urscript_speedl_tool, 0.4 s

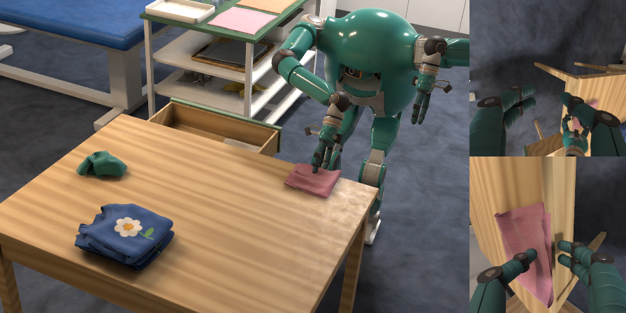R 297 1199 1759, -29 75 -60, 34 66 67, 30, tips 0 -24 145, 12 22 147, -12 22 147. L 613 1052 1850, -19 91 -37, -42 -42 -81, 35, tips 0 27 146, 12 -26 147, -12 -25 147. Base. Camera 1978, 1 55 84, 100 -2 0

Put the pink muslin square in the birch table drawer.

speedl(in_tool([0.000, 0.012, -0.001, 0.27, 0.01, -0.01]), a=5) # right
rq_move(202) # right
set_thumb([0.000, 0.004, 0.001]) # right
set_index([0.000, 0.000, 0.000]) # right
set_middle([0.000, 0.000, 0.000]) # right
speedl(in_tool([0.000, 0.000, 0.000, 0.00, 0.00, 0.00]), a=5) # left
rq_move(184) # left
set_thumb([0.000, 0.000, 0.000]) # left
set_index([0.000, 0.000, 0.000]) # left
set_middle([0.000, 0.000, 0.000]) # left
set_base([0.000, 0.000, 0.000])
